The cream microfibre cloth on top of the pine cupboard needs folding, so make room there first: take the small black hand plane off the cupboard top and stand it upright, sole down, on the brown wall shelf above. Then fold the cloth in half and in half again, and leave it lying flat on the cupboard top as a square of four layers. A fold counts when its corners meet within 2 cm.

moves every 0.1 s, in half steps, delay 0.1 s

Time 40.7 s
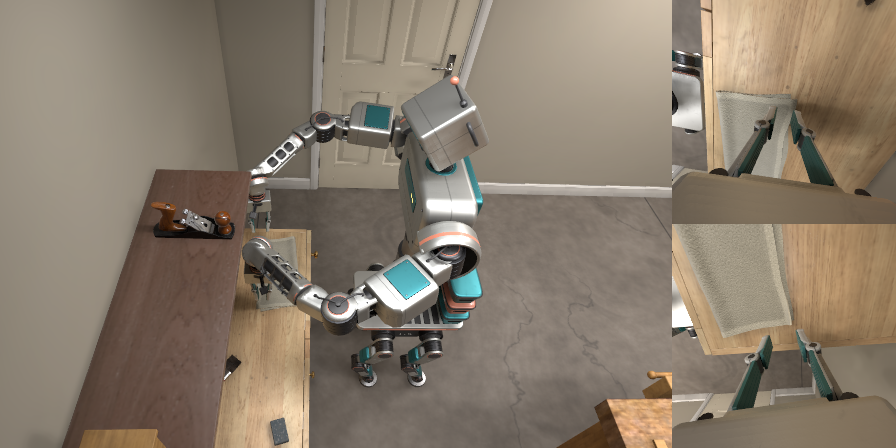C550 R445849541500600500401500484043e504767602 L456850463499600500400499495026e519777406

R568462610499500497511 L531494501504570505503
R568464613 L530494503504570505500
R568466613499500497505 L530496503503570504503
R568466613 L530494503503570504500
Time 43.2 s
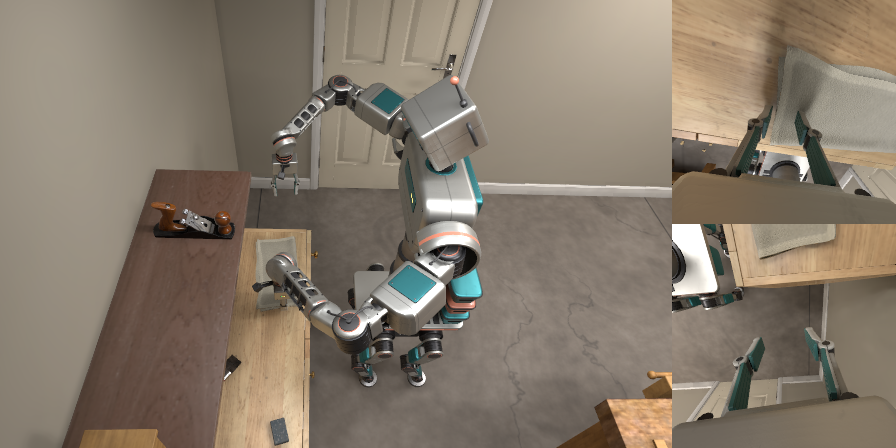C550 R468835579500600500401500485070e519757645 L474863466499599512488488598041e527780394

L501512503
L500508504500500500487
L501506507
L499504506498500499490
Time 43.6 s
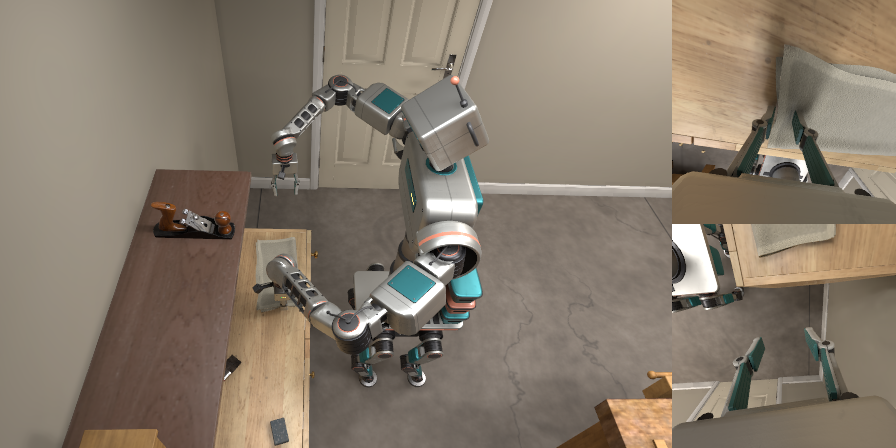C550 R468835579500600500401500485070e519757645 L474865467498599513488487598027e527781395

L500504509
L499504506498500499495
L501504507
L499504506500500500495
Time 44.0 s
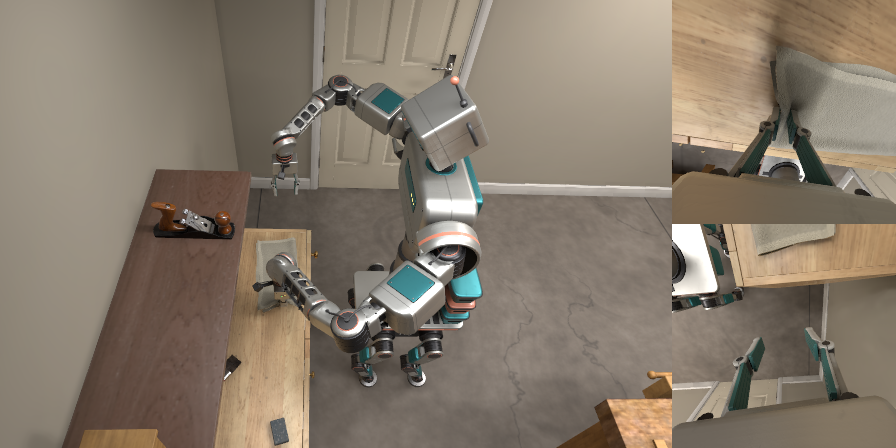C550 R468836579500600500401500485070e519757645 L473865468499599512488488599013e526781396

L500502509
L500502509
L500502509
hold
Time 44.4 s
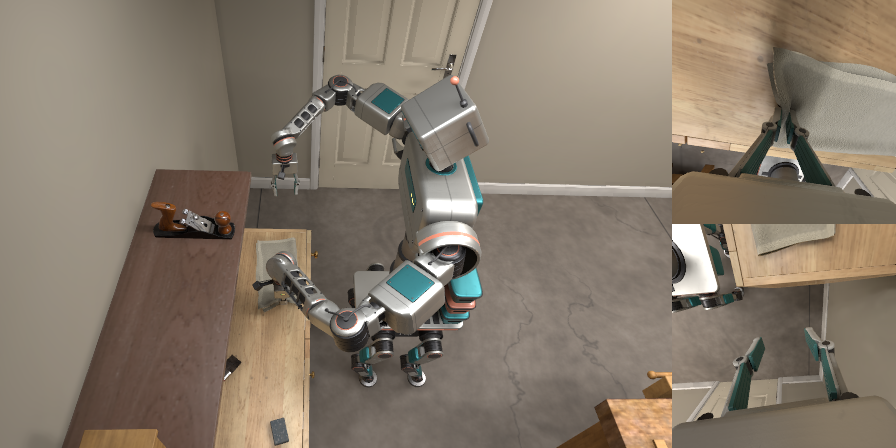C550 R468836579500600500401500485070e519757645 L473865469498599512488487598009e526781397

hold
hold
L500500500
hold
hold
hold
L500500500
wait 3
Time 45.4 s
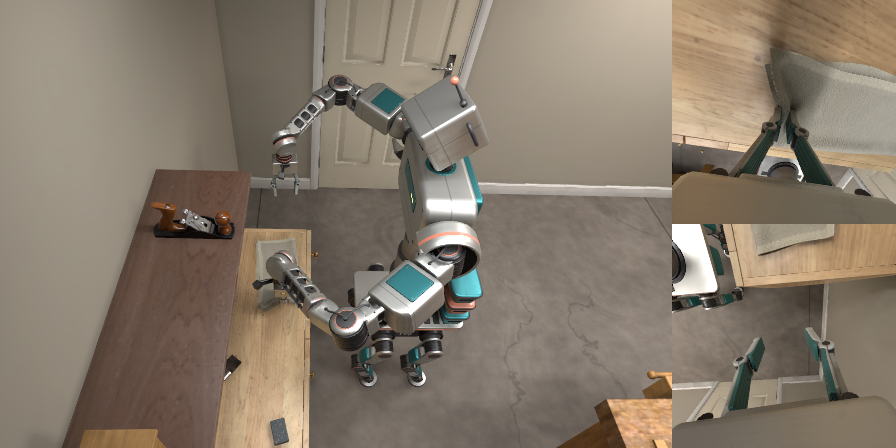C550 R468836579500600500401500485070e519757645 L473865470499599512488488599009e525781397

L500500500500500500497
L500502500500500500504
hold
L500502500500500500504
L500500500500500500490
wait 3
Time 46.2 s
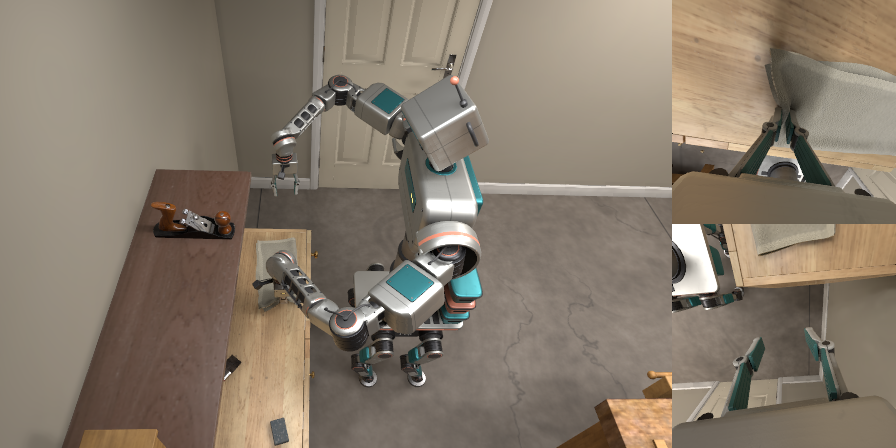C550 R468836579500600500401500485070e519757645 L473865470499599512488487598008e525781397

hold
hold
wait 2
L500468509499500506500
L499436522498500512500
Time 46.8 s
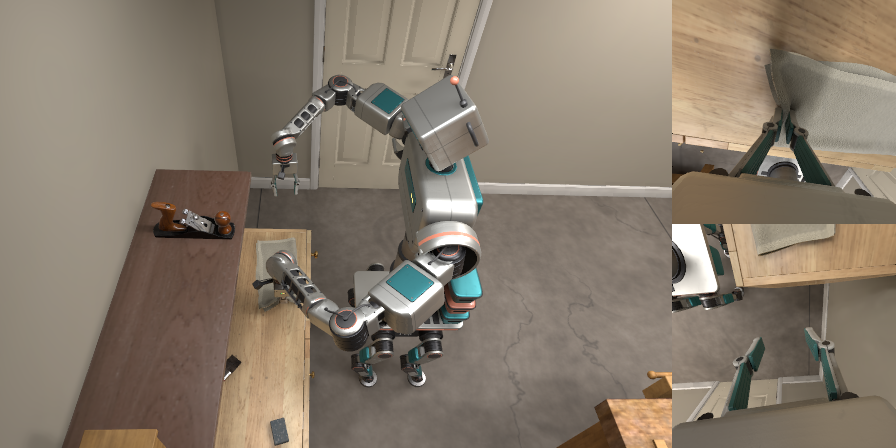C550 R468836579500600500401500485070e519757645 L473865470499599513488487598007e525781397

L498406538498500517500
L498400549495500518500
L498400563495500518500
L494406574495500518500
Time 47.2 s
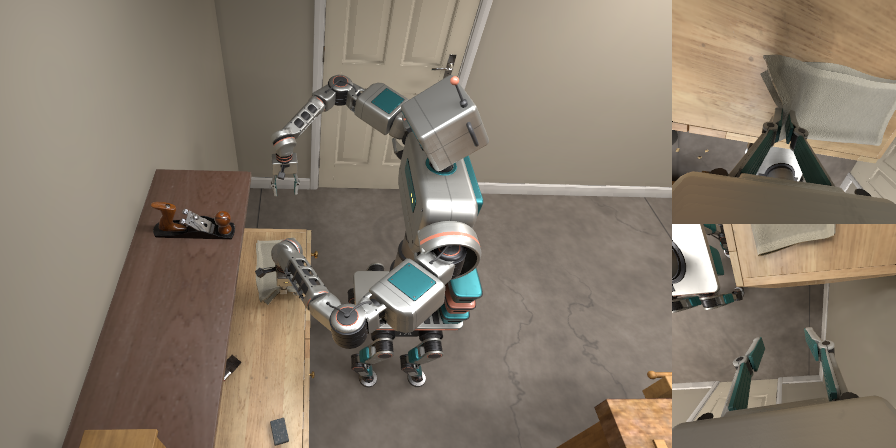C550 R468835579500600500401500485070e519757645 L473852475490599511489488599007e524775397

L492420589494498515500
L490436602493498512500
L488460614492498507500
L485482619492500502500
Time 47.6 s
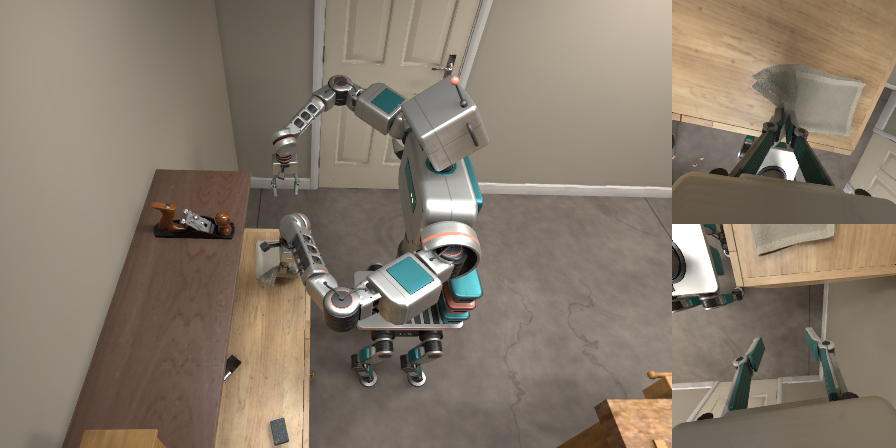C550 R468835579500600500401500485070e519757645 L472839486482598508489490599007e518767407

L485508619492500498500
L485528615495500493500
L485548606496498486500
L487558595496498482500
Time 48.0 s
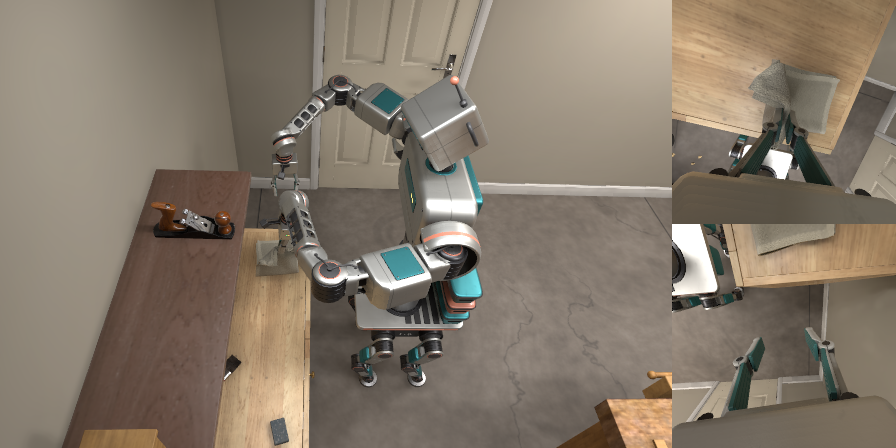C550 R468836579500600500401500485070e519757645 L469837508482598503489495599007e510765428

L486566584496500475500
L488568573497500473500
L491550550499500481500
L497526526500500491500
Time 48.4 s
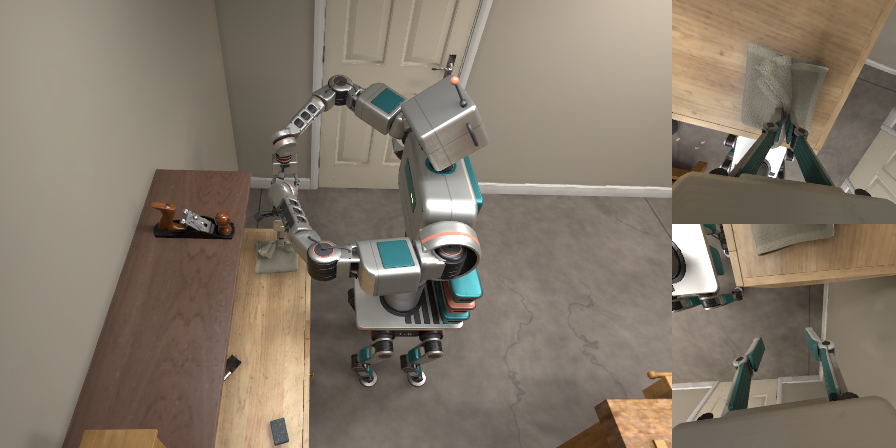C550 R468836579500600500401500485070e519757645 L467848524496600500488499599007e507772449

hold
hold
hold
hold
